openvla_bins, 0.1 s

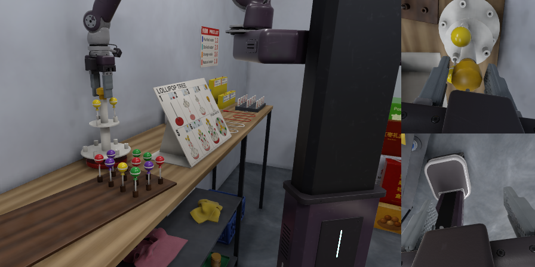R 500 -260 1214, -2 96 28, 98 -4 22, 94. L -328 -134 987, -2 96 28, -82 -17 55, 50. Base. Camera 401, 3 -96 -28

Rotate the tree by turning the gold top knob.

128 128 128 128 128 128 255 128 129 128 128 128 128 26 128 128 128
